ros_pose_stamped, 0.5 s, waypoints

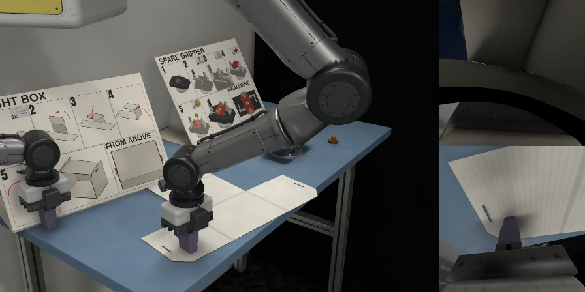R 133 -227 14, 0 0 -100, 82 -57 0, 0. L 153 102 12, -1 2 -100, 81 -59 -2, 0. Base. Camera -692 -475 584, 90 20 -38, 21 -98 0
right_pose: {position: {x: 0.1332, y: -0.2272, z: 0.0135}, orientation: {x: -0.887, y: -0.462, z: -0.002, w: 0.000}}
right_gripper: {position: 0.0000}
left_pose: {position: {x: 0.1532, y: 0.1015, z: 0.0124}, orientation: {x: -0.892, y: -0.451, z: -0.002, w: 0.011}}
left_gripper: {position: 0.0000}
base: {forward: 0.0000, left: 0.0000, turn_left: 0.000}

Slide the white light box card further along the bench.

right_pose: {position: {x: 0.1297, y: -0.2387, z: -0.0045}, orientation: {x: -0.889, y: -0.457, z: 0.009, w: -0.015}}
left_pose: {position: {x: 0.1570, y: 0.1182, z: 0.0095}, orientation: {x: -0.890, y: -0.455, z: -0.009, w: 0.022}}
left_gripper: {position: 0.0003}
